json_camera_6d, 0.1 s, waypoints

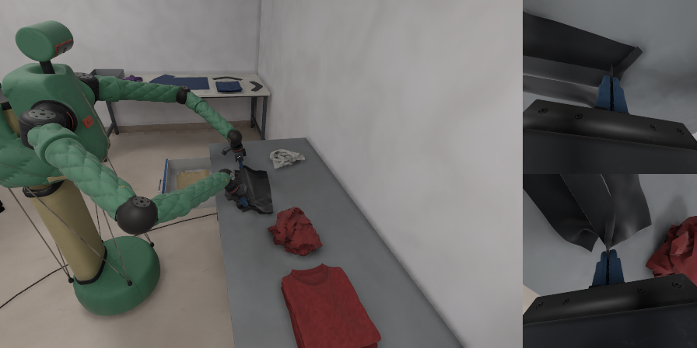R -85 156 1384, 42 66 62, 91 -27 -32, 2. L -126 -51 1662, 14 78 61, -14 -59 79, 2. Base. Camera 1814, 5 -81 -58
{"right": {"position": [-0.085, 0.156, 1.384], "rotation": [0.049, -0.699, 0.714, 0.907, -0.268, -0.325], "gripper": 0.002}, "left": {"position": [-0.126, -0.051, 1.662], "rotation": [-0.981, 0.194, -0.025, -0.138, -0.595, 0.792], "gripper": 0.002}, "base": [0.000, 0.000, 0.000]}

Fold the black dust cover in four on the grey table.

{"right": {"position": [-0.080, 0.144, 1.376], "rotation": [0.043, -0.689, 0.723, 0.907, -0.276, -0.317], "gripper": 0.000}, "left": {"position": [-0.126, -0.059, 1.656], "rotation": [-0.978, 0.206, -0.020, -0.142, -0.599, 0.788], "gripper": 0.003}, "base": [0.000, 0.000, 0.000]}
